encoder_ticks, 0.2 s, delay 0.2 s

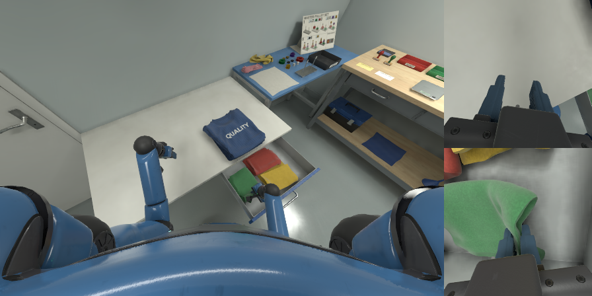R joints 4 -19 99 11 -68 49, 356 -196 725, 24 16 -96, -80 -53 -28, 12. L joints 12 2 122 8 -106 -9, 481 270 961, 33 -7 -94, -2 -100 7, 40. Torso joints 720. Base. Head 0 57. Camera 100 0 1632, 54 0 -84, 0 -100 0
2094,1831,3180,2172,1278,2611,12,2187,2074,3437,2145,844,1943,40,720,0,0,2048,2048,2700

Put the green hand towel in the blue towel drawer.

2097,1834,3159,2169,1291,2606,7,2187,2074,3437,2145,844,1943,40,720,0,0,2048,2050,2700
